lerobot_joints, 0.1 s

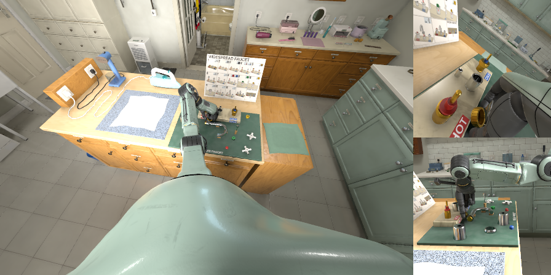R joints 2 45 56 -40 -107 95, 721 -152 54, 0 -5 -100, -29 -96 5, 29, tips 19 22 149, 19 90 150, 8 52 89, -13 48 79. Torso joints 654. Camera 100 -13 762, 55 -10 -83, -18 -98 0
{"j1.pos": 1.5, "j2.pos": 45.2, "j3.pos": 55.7, "j4.pos": -40.4, "j5.pos": -107.3, "j6.pos": 95.3, "grip.pos": 26, "thumb_x.pos": 19.1, "thumb_y.pos": 22.4, "thumb_z.pos": 148.8, "index_x.pos": 19.2, "index_y.pos": 89.8, "index_z.pos": 149.7, "middle_x.pos": 7.9, "middle_y.pos": 52.1, "middle_z.pos": 89.4, "ring_x.pos": -13.3, "ring_y.pos": 48.4, "ring_z.pos": 79.5, "t1.pos": 654.2}

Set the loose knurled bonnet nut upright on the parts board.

{"j1.pos": 1.6, "j2.pos": 45.2, "j3.pos": 55.6, "j4.pos": -40.4, "j5.pos": -107.1, "j6.pos": 95.4, "grip.pos": 25, "thumb_x.pos": 19.3, "thumb_y.pos": 22.1, "thumb_z.pos": 148.8, "index_x.pos": 19.1, "index_y.pos": 89.3, "index_z.pos": 149.6, "middle_x.pos": 7.8, "middle_y.pos": 52.9, "middle_z.pos": 88.9, "ring_x.pos": -13.2, "ring_y.pos": 48.4, "ring_z.pos": 79.6, "t1.pos": 654.2}
